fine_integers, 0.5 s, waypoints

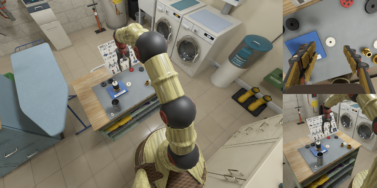R 721 187 1017, 0 0 -100, 12 -99 0, 65. Camera 46 182 1732, 48 -9 -87, -19 -98 0
72122,18710,101741,-31339,-1863,-12,6491

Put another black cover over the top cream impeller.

82225,5320,93066,-31027,-5051,-55,6493
